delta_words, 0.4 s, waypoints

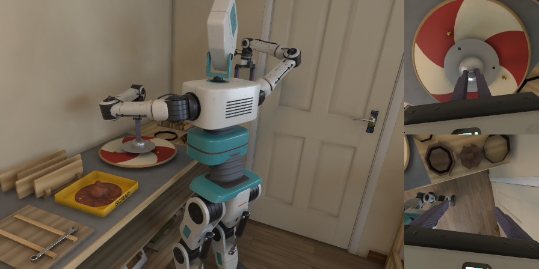R 271 325 1762, 0 100 0, 74 0 67, 128. L -323 582 1490, 0 100 0, -17 0 99, 21. Base. Camera 684, 2 35 94, 100 -5 0

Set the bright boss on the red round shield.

R right 0 L near 2 tipaway 0 close 21 B500500500
